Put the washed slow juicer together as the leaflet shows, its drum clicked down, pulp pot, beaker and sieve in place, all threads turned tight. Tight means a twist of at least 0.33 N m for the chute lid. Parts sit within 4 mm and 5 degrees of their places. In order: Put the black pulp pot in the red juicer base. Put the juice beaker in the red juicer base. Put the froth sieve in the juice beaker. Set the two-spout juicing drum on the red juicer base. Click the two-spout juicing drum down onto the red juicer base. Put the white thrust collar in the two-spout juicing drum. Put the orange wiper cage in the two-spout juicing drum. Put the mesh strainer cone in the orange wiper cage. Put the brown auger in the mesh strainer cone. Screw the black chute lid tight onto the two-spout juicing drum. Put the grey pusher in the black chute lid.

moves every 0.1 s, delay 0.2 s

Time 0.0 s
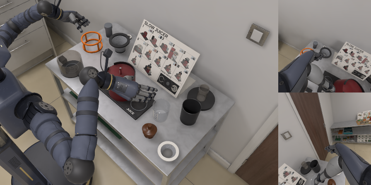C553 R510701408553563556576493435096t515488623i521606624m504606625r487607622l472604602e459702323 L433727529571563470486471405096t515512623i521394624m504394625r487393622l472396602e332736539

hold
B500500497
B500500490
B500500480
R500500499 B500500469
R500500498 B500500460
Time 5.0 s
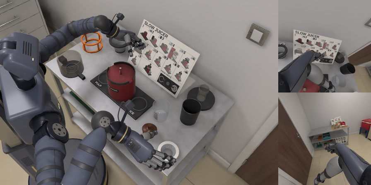C553 R527701342572563529543493410096t515488623i521606624m504606625r487607622l472604602e445701284 L505727483553563443449471419096t515512623i521394624m504394625r487393622l472396602e416737533

L501500499 B500500540
R499500498 B500500529
B500500517
R500500498 L501500498
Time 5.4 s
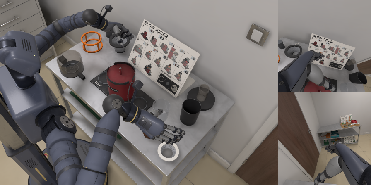C553 R535701367566563541557493418096t515488623i521606624m504606625r487607622l472604602e463701296 L490727503562563453463471412096t515512623i521394624m504394625r487393622l472396602e396737537

hold
hold
hold
hold
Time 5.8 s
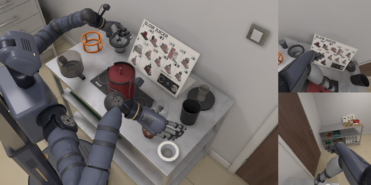C553 R536701369565563542559493420096t515488623i521606624m504606625r487607622l472604602e467702298 L488727504563563454465471411096t515512623i521394624m504394625r487393622l472396602e392737537

hold
Rr500497501
Ri501500500m501500500r500476499l501488505
Ri502500500m502500500r501442481l505457504
Rr502440455l507437481
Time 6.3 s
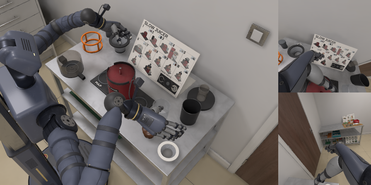C553 R536701369565563542559493420096t515488623i521606624m504606625r487605622l472604602e466702298 L488727504563563454465471411096t515512623i521394624m504394625r487393622l472396602e392737537

Ri502500500r502461450l505449456
Rl503477458
Rr501499488
Rl500502493
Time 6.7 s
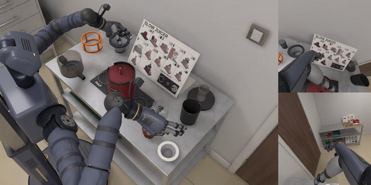C553 R536701369565563542559493420096t515488623i523605624m506606625r489540576l478537576e466702298 L488727504563563454465471411096t515512623i521394624m504394625r487393622l472396602e392737537

Rr501500498l500501496
R500501502501499500500r500500498l500501497
R502502505503498501500r500500496l501500498
R504504508505497502500e503503501
R505507513508496503500l500500499e503503500
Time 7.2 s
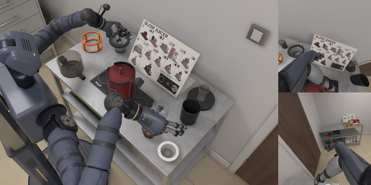C553 R536701369565563543559494420096t515488623i524605624m506606625r490540569l478539561e467702298 L488727504563563454465471411096t515512623i521394624m504394625r487393622l472396602e392737537

R505509517511494504500e505506501
R506509522515492505500e507510501
R506509526518491507500e508512501
R506510530520491508500e510512503
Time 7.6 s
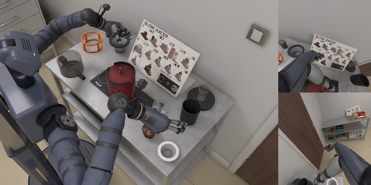C553 R537704375559560554564506424096t515488623i524605624m506606625r490540566l479539560e468704298 L488727504563563454465471411096t515512623i521394624m504394625r487393622l472396602e392736537

R506509533523491509500e511514503
R505506536526490510500e512516504
R504503539529490511500e513517505
R503499540532490513500
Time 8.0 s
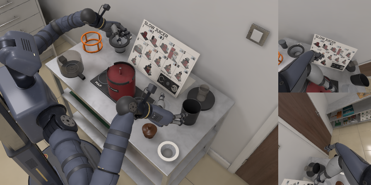C553 R539708389543546577571535439096t515488623i524605624m506606625r490540566l478539560e473710299 L488727504563563454465471411096t515512623i521394624m504394625r487393622l472396602e392737537

R503495540535490516500
R504490538538491518500
R506485536540492520500
R509480532542493523500e518521513
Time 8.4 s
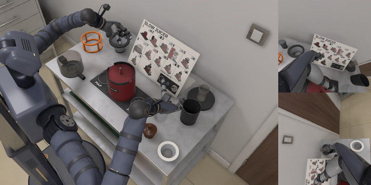C553 R540707407524511596567570475096t515488623i524605624m506606625r490540566l478539560e479718303 L488727504563563454465471411096t515512623i521394624m504394625r487393622l472396602e392737537

R513477527544495526500e517520513
R520474520546496530500e517517516
R527473512549496535500e518519520
R537475504551497540500e517519520
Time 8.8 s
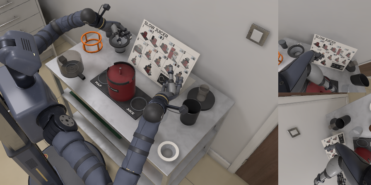C553 R544697420521459589538587531096t515488623i524605624m506606625r490540566l478539560e486727308 L488727504563563454465471411096t515512623i521394624m504394625r487393622l472396602e392736537

R545482497549498543500e517517522
R549490492546499543500
R550499491543499543500
R550507491541499543500e514507522
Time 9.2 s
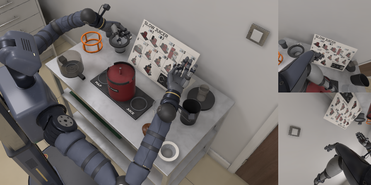C553 R560685421553429546493550586096t515488623i524605624m506606625r490540566l478539560e494735317 L488727504563563454465471411096t515512623i521394624m504394625r487393622l472396602e392737537

R548516492539499542500e513509523
R545525495537500542500e512506522
R541531499534501542500e512502522
R535536503532502541500e511501522
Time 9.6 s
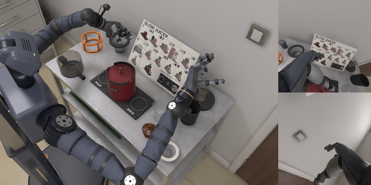C553 R583689416591460511480481596096t515488623i524605624m506606625r490540566l478539560e500739327 L488727504563563454465471411096t515512623i521394624m504394625r487393622l472396602e392737537

R528541508530502540500e510500521
R522544511528503539500e510499522
R516545514525504538500e509499522
R510545516523505537500e509496522
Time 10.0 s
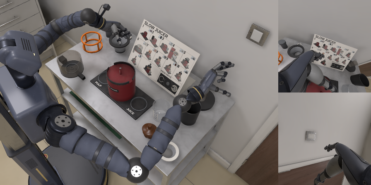C553 R600707417598518503510434575096t515488623i524605624m506606625r490540566l478539560e505739336 L488727504563563454465471411096t515512623i521394624m504394625r487393622l472396602e392737537

R504545517520506536500e508497522
R499544517517508535500e508497524
R495543517514509534500e506496522
R491541516511509533500e506495523
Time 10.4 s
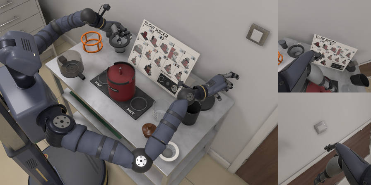C553 R604726423578561510549429551096t515488623i524605624m506606625r490540566l478539560e508739346 L488727504563563454465471411096t515512623i521394624m504394625r487393622l472396602e392737537

R488537514508509530500e505496522
R486531511505509527500e504495520
R486527509503508524500e503495518
R486521508501507520500
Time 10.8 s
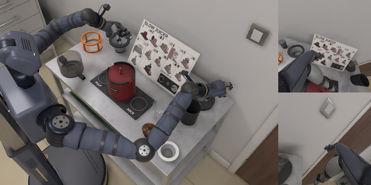C553 R599748431537591518587460528096t515488623i524605624m506606625r490540566l478539560e511737356 L488727504563563454465471411096t515512623i521394624m504394625r487393622l472396602e392737537

R487517506500505516500
R489512504500504513500
R491509503500503510500
R494505502500502506500
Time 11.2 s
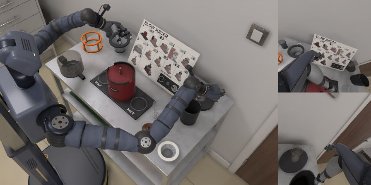C553 R592758435509598518598488517096t515488623i524605624m506606625r490540566l478539560e512736363 L488727504563563454465471411096t515512623i521394624m504394625r487393622l472396602e392737537

R497503501500501503500
hold
hold
R500510500t500502501i500497501m500498500 L495502508502504500500
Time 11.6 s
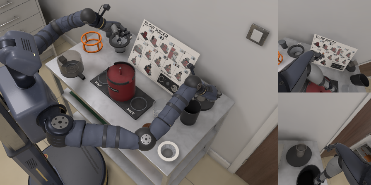C553 R588761436499598518599498514096t515488623i524605624m506606625r490540566l478539560e512736366 L488727504563563454465471411096t515512623i521394624m504394625r487393622l472396602e392737537

R499520500499500500500t500510501i500487501m500490500 L491505518504508499500
R499523500t500511501i500485501m500488500e499507497 L486509529506511498500
R499520501t500513501i500488500m500488500 L482511535508514498500
R499512500t500512500i500490500m500488500 L480511537509515498500
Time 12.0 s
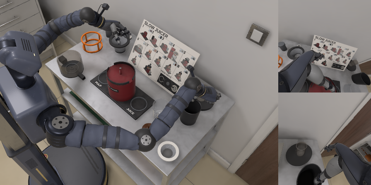C553 R588765436499599517599499514096t515491624i524601626m506603625r490540566l478539560e512738366 L486728508560564453460474412096t515512623i521394624m504394625r487393622l472396602e388738538

Rt500512500i500489500m500488500 L481512537509516498500
Rt500512500i500489500m500488500 L481512538509516498500
Rt500506500i500495500 L481512538509516498500
Rt500514499i499495499m500494499r500501499l500500499 L481511536509515498500
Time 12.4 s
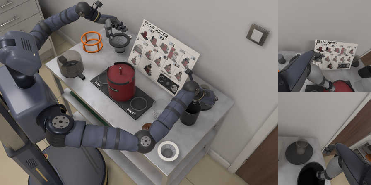C553 R588771436499599517599499514064t515507625i524584626m506587625r490540566l478539560e512739365 L478734523551569449440486421096t515512623i521394624m504394625r487393622l472396602e371741541

Rt500501500i500497500m501497500r500501500l501500500 L483510534508514498500
Rt500503500m501496500 L486508527507511499500
Rt501515497i500491499m500491498r500500499l500500499 L490506518505508499500
Rt500501500i500499500m500498500r500500501l500500501 L495503509
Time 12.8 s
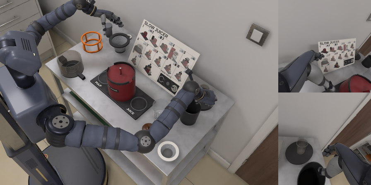C553 R588771436499599517599499514043t515519624i523576625m506578625r490540565l479539559e512739365 L470739539541574447424497436096t515512623i521394624m504394625r487393622l472396602e361742541

Ri500501500 L499501503501501500500
Rr500500501l500500501
Ri500502500 L500500499
R500501500t500504500i500496500m500496500
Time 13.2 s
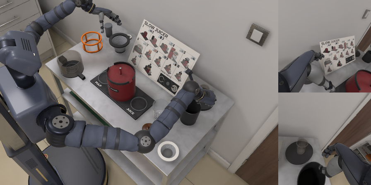C553 R588771436499599517599499514037t515522624i524573625m506574625r490540566l479539560e512739365 L467740544538576448419500441096t515512623i521394624m504394625r487393622l472396602e359743540

R500507501t500506500i500495500m500495500
R499515502500501500500i500495500
R499521503t500505500i500495500m500495500
R500523503t500504500i500495500m500495500
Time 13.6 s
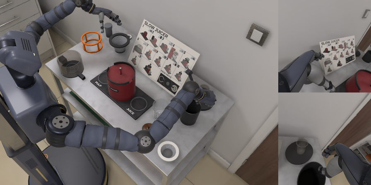C553 R588772436499599517599499514035t515522624i524572625m506572625r490540566l479539560e511740365 L467740544538577448419500441096t515512623i521394624m504394625r487393622l472396602e359743540

R500522502t500504500i500495500m500495500
R500518502t500504500i500495500m500495500
R499514502t500504500i500495500m500495500
R500510502t500504500i500495500m500495500
